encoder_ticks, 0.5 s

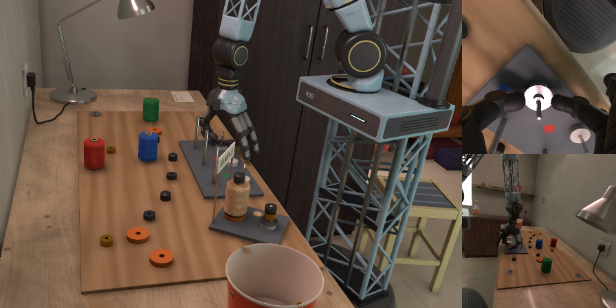R joints 35 29 14 143 -35 11 -108, 418 -141 40, 0 1 -100, -49 87 1, 33, tips 0 -30 158, 30 100 174, 0 26 160, -30 100 174. Torso joints 527. Camera 1171 1009 623, -52 -75 -41, -85 52 11
2447,2379,2210,3675,1655,2173,819,33,0,-30,158,30,100,174,0,26,160,-30,100,174,527

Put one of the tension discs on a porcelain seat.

2440,2382,2203,3675,1651,2168,823,40,0,-32,158,30,111,167,0,30,160,-30,111,167,527
